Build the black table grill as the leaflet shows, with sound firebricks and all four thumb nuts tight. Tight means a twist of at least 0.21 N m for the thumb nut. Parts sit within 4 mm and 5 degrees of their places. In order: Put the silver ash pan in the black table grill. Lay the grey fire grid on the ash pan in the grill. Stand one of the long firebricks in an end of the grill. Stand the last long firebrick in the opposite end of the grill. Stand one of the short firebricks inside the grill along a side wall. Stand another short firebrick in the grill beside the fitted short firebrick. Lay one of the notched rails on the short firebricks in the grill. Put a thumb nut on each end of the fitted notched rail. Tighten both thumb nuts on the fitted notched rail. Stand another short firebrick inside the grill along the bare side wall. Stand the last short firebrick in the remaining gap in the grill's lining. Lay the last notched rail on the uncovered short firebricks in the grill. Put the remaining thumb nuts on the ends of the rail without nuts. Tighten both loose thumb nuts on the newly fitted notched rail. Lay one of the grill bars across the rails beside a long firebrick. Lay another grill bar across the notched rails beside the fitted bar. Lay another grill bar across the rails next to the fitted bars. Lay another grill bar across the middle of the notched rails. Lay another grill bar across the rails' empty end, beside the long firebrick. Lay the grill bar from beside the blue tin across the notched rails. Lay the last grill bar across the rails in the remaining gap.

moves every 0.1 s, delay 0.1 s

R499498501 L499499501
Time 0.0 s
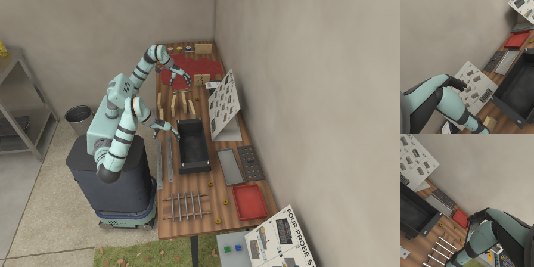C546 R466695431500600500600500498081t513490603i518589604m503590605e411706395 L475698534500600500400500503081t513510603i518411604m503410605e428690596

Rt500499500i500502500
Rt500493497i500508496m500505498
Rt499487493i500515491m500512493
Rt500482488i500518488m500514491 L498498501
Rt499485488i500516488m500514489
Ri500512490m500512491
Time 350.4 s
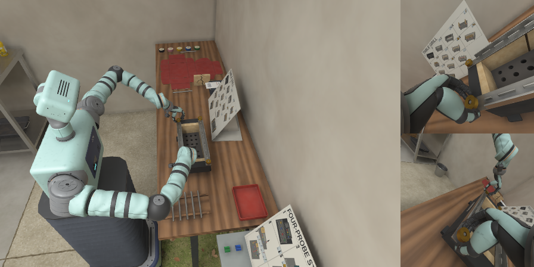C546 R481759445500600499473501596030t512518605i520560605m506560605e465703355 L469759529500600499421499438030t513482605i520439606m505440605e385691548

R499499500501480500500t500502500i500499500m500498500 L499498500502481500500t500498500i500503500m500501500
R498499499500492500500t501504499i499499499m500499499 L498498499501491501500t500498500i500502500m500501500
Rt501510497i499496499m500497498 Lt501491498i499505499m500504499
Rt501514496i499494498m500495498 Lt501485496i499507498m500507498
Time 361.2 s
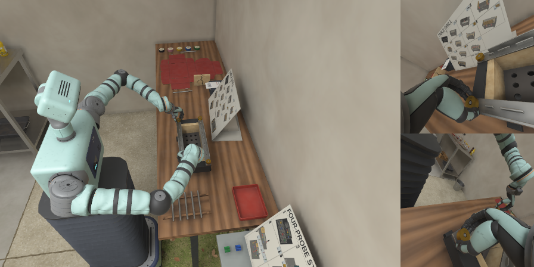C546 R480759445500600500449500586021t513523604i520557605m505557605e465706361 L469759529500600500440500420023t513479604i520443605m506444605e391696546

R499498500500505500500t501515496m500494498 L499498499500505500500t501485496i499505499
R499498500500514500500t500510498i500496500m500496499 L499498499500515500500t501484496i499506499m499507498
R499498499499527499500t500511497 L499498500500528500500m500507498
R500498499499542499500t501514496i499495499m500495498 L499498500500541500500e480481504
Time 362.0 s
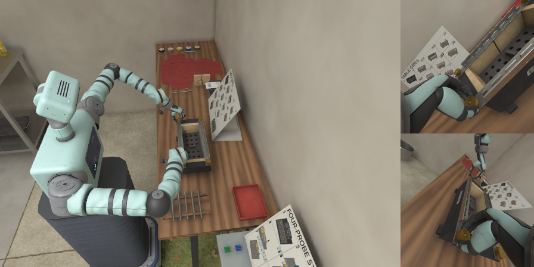C546 R480759445500600499530501595020t512524604i520556605m505557605e466694353 L469759529498600500400498493020t514477604i520445605m505444605e381687548

R501498499501541499500t503512497i499495499 L500498500500539499500t498497499i500501499m501502499
R500498499500542499500t503510498i499496499m500494498 L500498500500541500500t498495499e505519500
R500498499500547500500t503507499i499497500m500495499 L500499500499546500500t498492498i499503499m500504498
R501498499500551500500i498497499m499496499 L500498499499551499500t498487497i499506499m500507498
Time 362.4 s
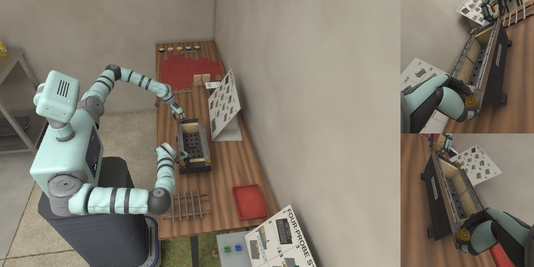C546 R480759445499600500581501558020t511524604i521556605m506558605e466698357 L469759529499600501415498553021t514477604i520444605m506444605e382689548

R501498498500552499500t504507499 L500498498499553499500t498485496i499508499
R499498499500549499500t503505499i499498499m500499499 L501498498499549500500t499491498i499504499m500505499
R498499500500540499500t502501499i501500500m501502500 L501498498499541500500t499499500i500500499m500500499
R498498501500524500500t503500500i501501500m501503501 L500498498500525500500t498501500i500498500m500498500
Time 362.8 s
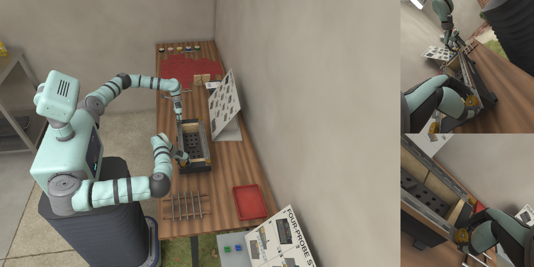C546 R481759445500600500599500488020t507523604i520556605m505555604e464697373 L469759529500600500473500596020t517477604i520444605m505445605e393701545

R499498501499501500500t504499500i501502500m500504501 L499498498501501500500t497501500i500498500m500497500
R499499500499482500500t503499500i501503500m500504500 L499498498500479501500t499502499i500498500m500496500
R498499498500473500500t502499500i500503500m500504500 L498498498500463501500i500498500
R498498498501471501500t501498500i500503500 L498498498501454500500e468481510
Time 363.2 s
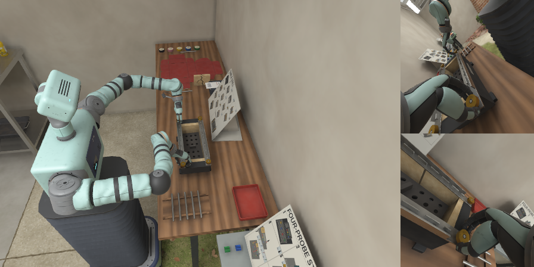C546 R481759446500600499600500494027t510519604i521558605m506559605e464697376 L470759529499600500465500594026t514480604i520441605m505442605e395702545

R498499498500470501500m500501500 L499498498500451499500i501500500
R499499498500470500500 L499498499500453499500t499501500i501500500
R499499499501472500500t501499500 L499499499500456499500i500499500
R499500499501474501500 L499498499500458499500m500499500
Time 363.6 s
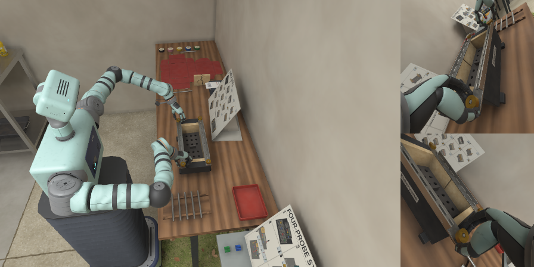C546 R480759445501600499593500537030t511518604i521561605m506561605e465699364 L469759529499600501412498547028t514481604i521441605m505440605e383692548

R500499499500475501500i499500500 L498498498499459500500
R500499499500475501500t501500500 L499498498500460500500
R499499499501476501500 L500497499501464499500t499501500
R499498499501479500500 L500497499501473498500
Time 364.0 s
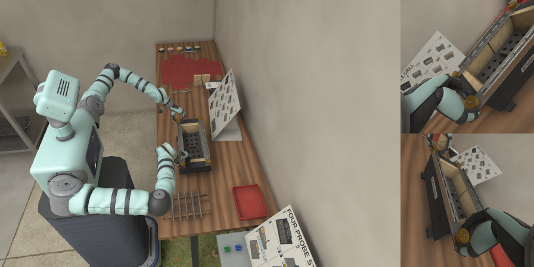C546 R480759445500600499572501569030t512518604i520561605m506561605e466700357 L469759529499600500401499488029t514481604i520440605m505439605e381687548

R499498499501485500500 L499498499500483499500
L499499499500492500500
Lt500500501
R499498499500500500500 L499498499
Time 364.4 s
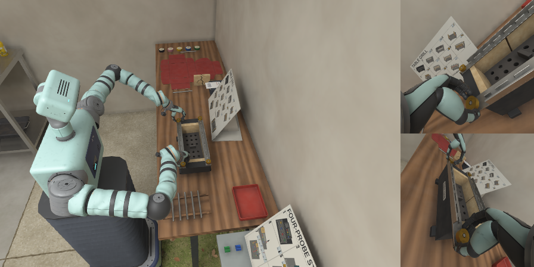C546 R480759445500600500559500581030t512518604i520561605m506561605e466699353 L469759529500600500406500467030t513482604i520440605m505439605e382689548

hold
hold
R499499498
hold
R498499498
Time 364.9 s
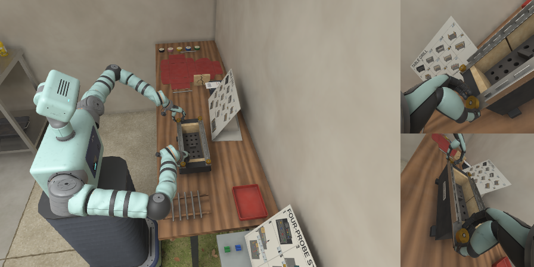C546 R481759445500600500559500581030t512518604i520561605m506561605e466699353 L469759529500600500406500467030t513482605i520440605m505439605e382689548

R498499498
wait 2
Rt501503500i500498500m500498500 Lt500496500i500502501m500502501
Rt501505500i500496500m500496500 Lt500494500i500504501m500504501
Rm500496500 Li500505500
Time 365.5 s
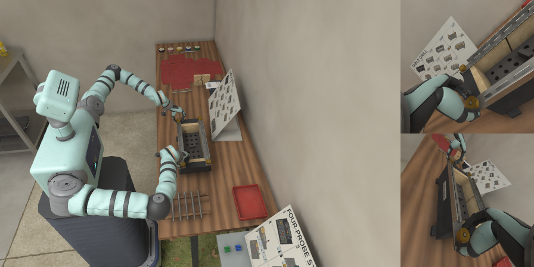C546 R480759445500600500559500581028t512519604i520560605m506560605e466699353 L469759529500600500406500467028t513481605i520440606m505440605e382689548

Rt500504500i500496500m500496500 Lt500499500i500507500m500506500
Rt500501500i500501500m499500500 Lt500500499i500507499m500506499
Rt501513497i499494499m499494498 Li500501499m500506499
Rt503526490i498487496m499488495 Lt500489498i499504499m500503499
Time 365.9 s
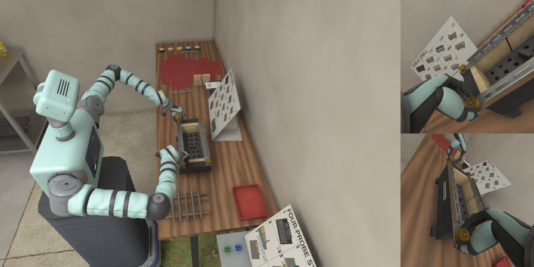C546 R480759445500600500559500581024t513522605i520558605m505557605e466699353 L469759529500600500406500467023t513481605i521446606m505445606e382689548

Rt504536482i498481493m499483492 Lt502474492i498510497m499508496
Lt504463485i497516494m499514493
Ri497481493m500483492 Lt503470489i498514495m499512494
R500498499500501500500t502528488i497485495m501485494e501497502 L500498499500502500500t504472489i498515495
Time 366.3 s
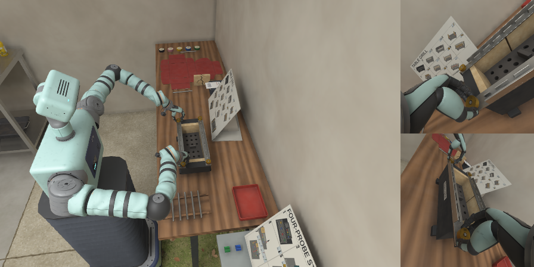C546 R480759445500600500559500581018t514525604i521556605m504556604e466699353 L469759529500600500406500467019t512477604i520446605m505446605e382689548

R500498499500507500500t501524490i497487496m501487495e501498504 L500498499500508500500
R500498499500514500500t502528488i498485495m500486494 L499498499500514500500t505472489
R500498499500518500500t501524490i498487496m499487495 L499498499500518500500t505469486i497516494m500513494
R500498498500519500500 L500498498500519500500t503470488
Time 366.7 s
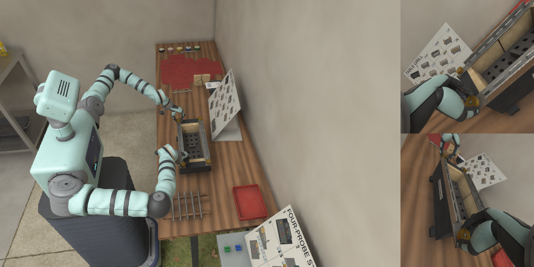C546 R480759445500600500570500572019t512524604i520555605m506556605e466699355 L469759529500600500402499481018t514477605i521446606m504447605e381688548

R500498498500518500500t505528488i498487496m499485494 L500498498500518500500t501469487i496518493
R501498497500518499500t507532485i497485495m499483492 L500498497500518500500t500466484i496520492m500513494
R501498497500519499500t509535482i497484494m499481491 L499498497501519500500t500463481i497522491m500514493
R501498497500518500500 L499498497501517499500
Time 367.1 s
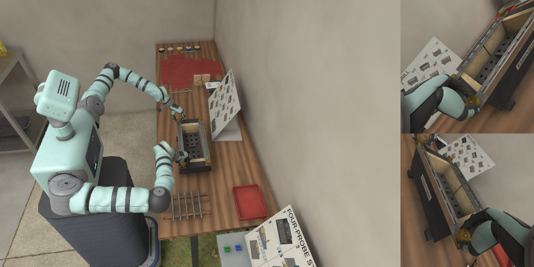C546 R480759446500600500585500553018t509524604i521554605m505557605e466700359 L469759530499600499400499506018t517477605i519445606m504448604e381687548

R500498497500511500500t510535482 L499498497500511499500t499464482
R501498497t511534483m502483492 Lt498465482i493519492m502514493
hold
hold
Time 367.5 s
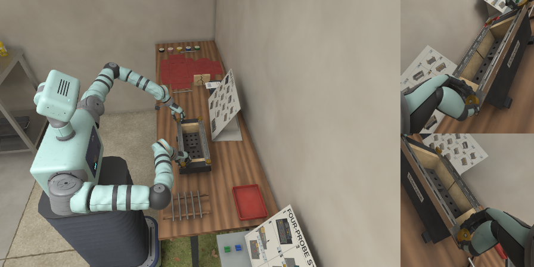C546 R480759445500600500592500538017t508525603i521554605m504555605e465700362 L469759529500600499402500522016t517476604i523447605m504448605e381686548

R500498497500506500500 L500498498501506500500
R500498498500511500500t511535482i496483493 L500498498501511500500
R500498498500508500500 L500498498500508500500
Rt513534482 Lt495465482i497521491
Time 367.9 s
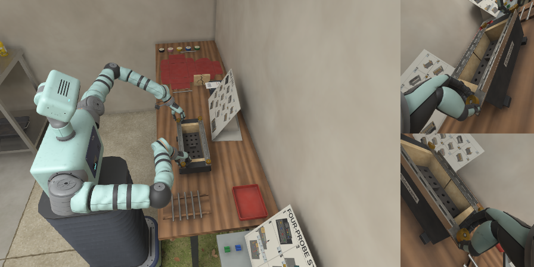C546 R480759445500600500596500530017t508525603i522554605m506555605e465700364 L469759529500600500405500531017t518476604i520446606m504448605e381687548

hold
hold
R500498498500507500500t514535482i494483493e500495509 L500498497500507500500
R500498498500512500500 L500498497500512500500t494464482e504502500
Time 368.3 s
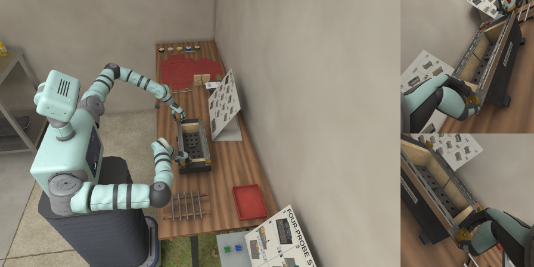C546 R480759445500600500596500527017t508525603i523554605m506555605e465700364 L469759530500600500406500533016t518476604i523447605m505448605e381687548

R500498498499508500500
Rt515535482 L499497497501503500500
Lt493464482
hold
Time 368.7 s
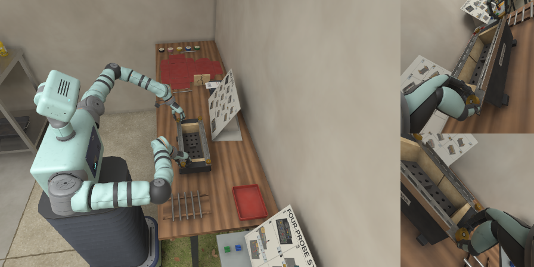C546 R480759445500600500598500518017t510524604i519555605m507553604e465698367 L469759530500600500409500541016t518476604i523447605m505448605e382687548

R498498500501502500500 L499498497500502500500
R498498500501506500500 L499498497500507500500
R499498500500510500500 L499498497500511500500t493464482
R498498500500508500500t513536481m498486493 L499498497500509500500
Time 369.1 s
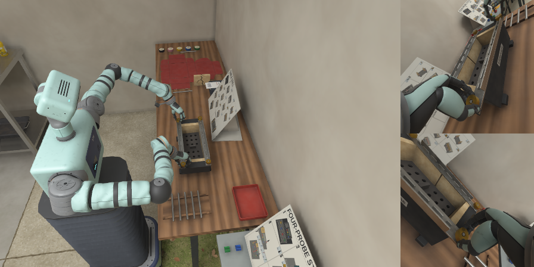C546 R480759445500600500599500512017t510524604i519555605m507553604e465698368 L469759530500600500411500546017t517476604i523447605m505448605e382688548

hold
R499498500
Lt492464481
R499498500500501500500t515536480 L499498497500502500500
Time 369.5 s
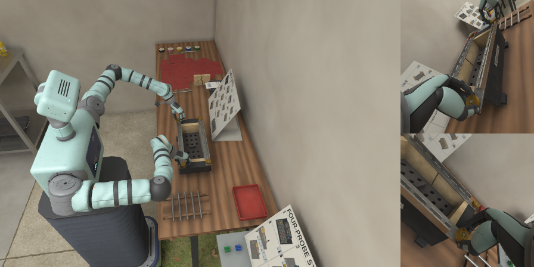C546 R480759445500600500600500508017t510525604i519555605m506553604e465698370 L469759530500600500414500551017t516476604i523447605m505448605e382689548

R499498500500506500500 L499498497500507500500
R499498500500511500500 L499498497500511500500
R499498500500508500500 L499498497500509500500
hold
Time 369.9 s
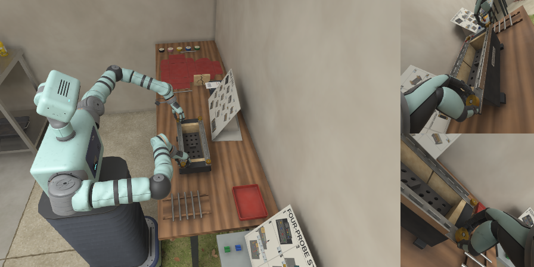C546 R480759445500600500600500499017t510525604i519555605m506553604e464698372 L469759530500600500419500558017t514477604i523447605m505448605e383690548

hold
Rt513528488i498486495m499489495 Lt498472489i495516494m500511495
Rt505510498i499495499m499496499 Lt497490497i498505498m500504498
Rt500499500i500501500m500501500 Lt500501500i500499500m500499500
Rt500499500 Lt499501500
Rt501499500i500502500m500502500 Lt499501500i500498500m501497500
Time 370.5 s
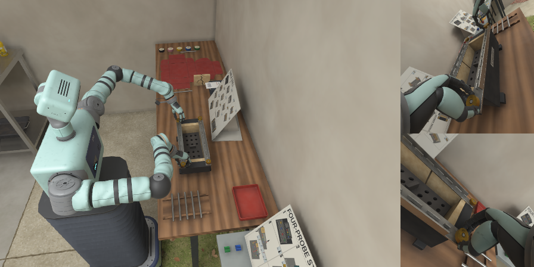C546 R481759445500600500600500498020t508523604i519556605m506554604e464698372 L470759530500600500419500559020t516479605i523445606m504447605e383691548

Rt502499500i500503500m500502500 Lt499501500i500498500m501497500
Rt502494500i500506500m500506500 Lt499504499i500494500m500495500
Rt504494500i500506500m500506500 L499498499t498505499i499494500m500493500
Ri500503500 Lt498503500i498496500m500495500
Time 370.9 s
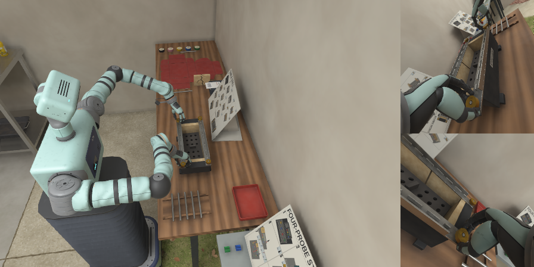C546 R480759445500600500600500497027t509519604i519560605m506558604e464698373 L469759529500600500420500560027t515482604i523441606m505442605e383691548

Rt503499500i501500500m499502501 Lt498500500m500498500
R499499499500499500500i501498500 L499498499500499500500
R498499499500493500500 L499498499500492500500i499500500
R498498499500486500500 L499498499501485500500
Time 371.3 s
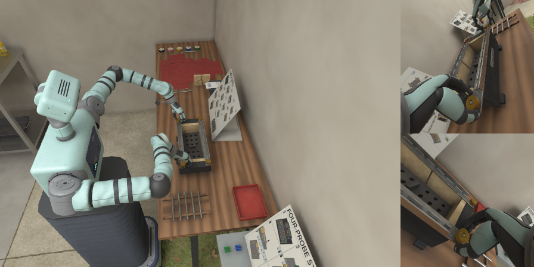C546 R480759445500600500600500500032t513517604i520561605m505561605e464698373 L469759529500600500419500558032t513483604i521439606m505439605e383691548

R499498498500482500500 L499498499501482500500
R499499498501482500500 L499498498500482500500
R500498498501482500500 L498498498500482500500
R500498499500482500500 L499498499500482500500
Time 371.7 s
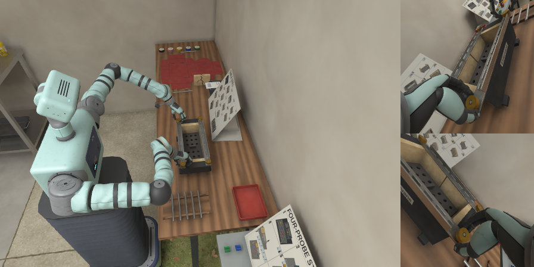C546 R480759445500600500597500526032t513517604i520561605m505561605e465699367 L469759529500600500406500534031t512483604i520439606m505439605e382687548

R499499499500482500500 L499498499500482500500
R499499499501482500500 L499499498500482500500
R499498499501482500500 L499498498500482500500
R499498498500482500500 L499498499500482500500
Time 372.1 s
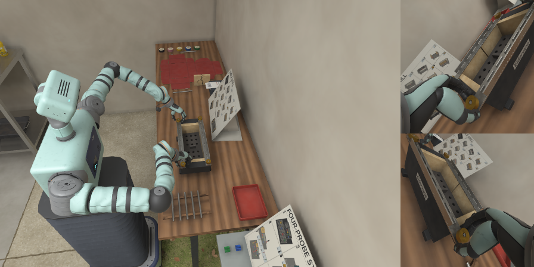C546 R480759445500600500586500551032t513517604i520561605m505561605e466700360 L469759529499600500400499507031t512483604i520439606m505439605e381685548

R499499498500482500500 L499498499500481499500
R499499499500482500500 L499498498500481500500
R500498499500482500500 L499498499500482500500
R499498499501483501500 L500498499501483500500
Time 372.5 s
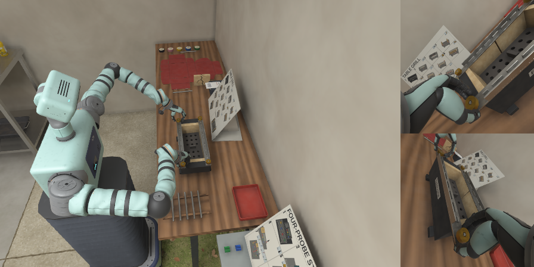C546 R480759445501600500568500573032t513517604i520561605m505561605e466700355 L469759529500600499402500479031t512483604i520439606m505439605e382686548

R499498499501490500500 L499499499501489500500
R500499499500497500500 L499498499
R499499499
Rt500502500i500498500m500497500 Lt500498500i500504500m500502500
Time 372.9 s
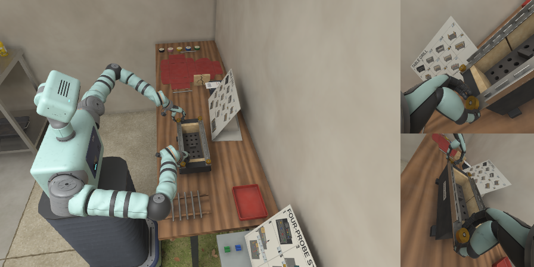C546 R480759445500600500558500581032t513517604i520561605m505561605e466699353 L469759529500600500406500467031t512483604i520439606m505439605e383688548

Rt500504500i500496500m500495500 Lt500495500i500506500m500505500
Ri500496500m500495500 Li500506500
Rt500504500i500496500m500495500 Lt500496500i500506500m500505500
Rt500503500i499500500m500495500 Lt500501500m500505500
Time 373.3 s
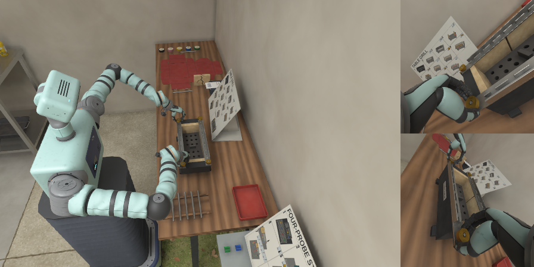C546 R480759445500600500559500581024t513521604i520558605m505557606e466699353 L469759529500600500406500467023t512480604i520444606m505444605e383688548

Rt500503500i500501500m500500499 Li500501499m500505500
Rt500499500i500499500m500499499 Lt501486497i499508498m500505498
Rt501513497i499492499m500492497 Lt503471490i498514495m500511495
Rt503526490i498485496m500485494 Lt504466486i497517494m499513493
Rt504535483i497481493m499481491 Lt503473490i497513495m500511495
R498498499500501500500 L499498499500502500500t503473490i497515495m500512495
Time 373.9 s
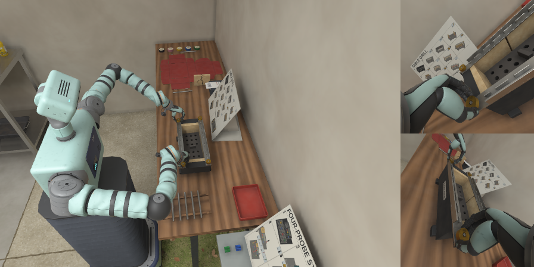C546 R480759445500600500559500581019t513523604i520556605m505555605e466699353 L469759529500600500406500467019t513478604i521446605m505446605e383688548

R498498499500508500500t504534483i497480492m499481491 L499498499500508500500
R499498499500515500500t504527488i498483494m501485493 L499498499500514500500
R499498499500517500500 L499499499500517500500
R499498498500518500500t507531486i499483494m499483492 L499499498500518500500t501472488m499513494
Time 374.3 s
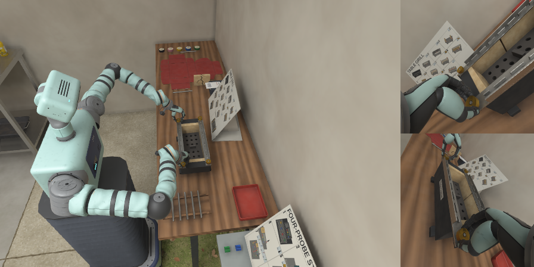C546 R480759445500600500568500574018t510524604i519555605m506554605e466700354 L469759529500600500402500478019t514478604i520446606m506446605e382687548

R499498498500519500500t509534483i498482493m498481491 L499498498500519500500t501469486i497517493m499514493
R499498498500517499500 L499498498500517500500t500466484i497519493m499515493
R498498498500511499500m497480490 L499498498500511499500t499465483i497520492m499516492
Rt513534483 L499498498t497465482
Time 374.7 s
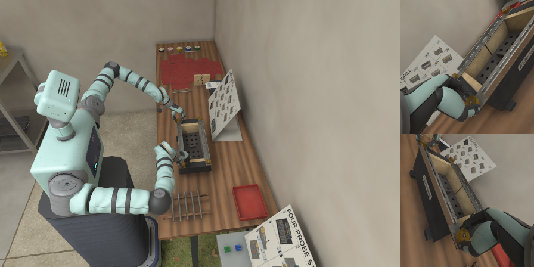C546 R480759445500600500584500553017t507525603i522553605m509555605e466701359 L469759529499600500400499505017t518477604i520446606m505447605e381685548

hold
Rt515533483i495482493m504486493 Lt496465482i498521491
Ri495480492m505488494
Lt495466483i496520492
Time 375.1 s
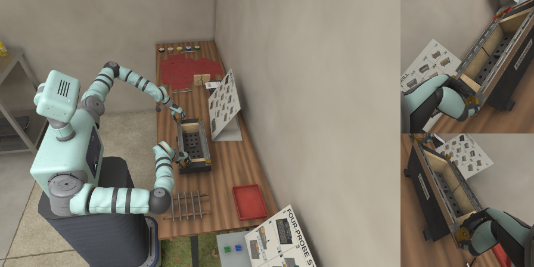C546 R480759445500600500586500551013t508527603i522555605m501549604e466701359 L469759529500600500400500508016t518476604i521447606m502448604e381685548

R498498501500503501500 L500498500500503500500i493513495m502516492
R497498502500509501500i493478491m499486493e500497509 L500498501500509500500
R497498503500509500500 L500498503500509500500m503518491
R497498503500505500500 L500498503500505500500
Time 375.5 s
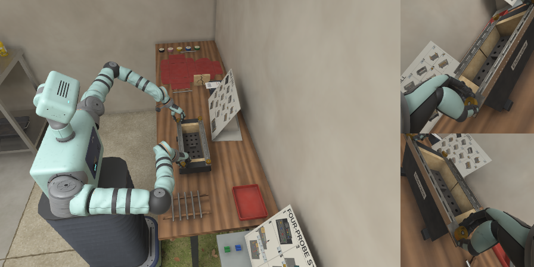C546 R481759444500600500589500545014t511527603i524556605m506550604e466700360 L469759528500600500401500515014t515475604i522451605m501447605e381685548

hold
Lt495465482i495513494m497518491
Rt512532483 L500498503
hold
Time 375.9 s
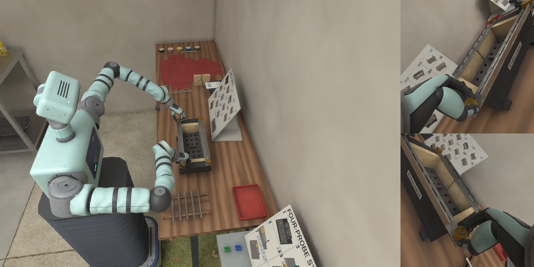C546 R481759444500600500591500541013t510527603i519556605m508549604e466700361 L469759528499600500402500519014t515476604i522453604m510446605e381685548

Lt498466483i497510496
Rt507517494i499489497m498493497 Lt498481494i498505498m497509497
Rt499500500i500499500m500499500 Lt501500500i501500500m500501500
Rt500499500i500501500m500501500 Lt500501500i500499500m501499500
Rt500499500i500501500m501501500 Lt500501500i500499500m501499500
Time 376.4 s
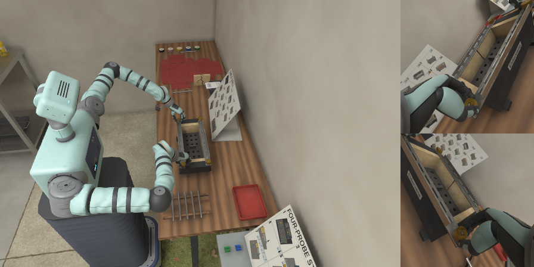C546 R481759444500600500591500541016t509525604i520557606m507551605e466700361 L469759528500600500402500519018t515478605i521451605m509445606e381685548

Rt501499499i500502499m501501499 Lt499500499i500499499m501498499
Rt502499500i500502500m501502500 Lt498501499i500498499m500497499
Rt503493500i500507500m500509500 Lt497505500i500490500m499493500
Rt504492501i500506500m499511500 Lt496505500i499488500m498495500
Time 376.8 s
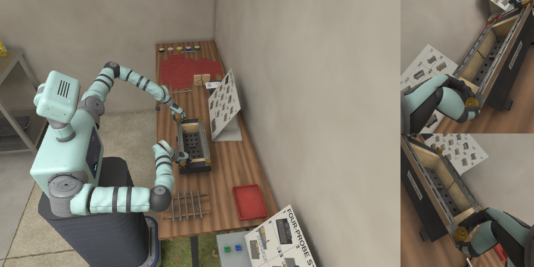C546 R481759444500600500591500541021t509523603i520559605m508553604e466700362 L470759528500600500402500519023t516481604i522448604m510442605e381685548

Rt504492501i500503500m498511500 Lt496504500i499489500m497498500
Rt502497501i500498500m498505501 Lt498500500i498496501m497500500
R500499498500496500500t500500501m499500501 L499498498500496500500t500499500i499500501
R500499497500489500500m500497501 L499498497500489500500t501498500
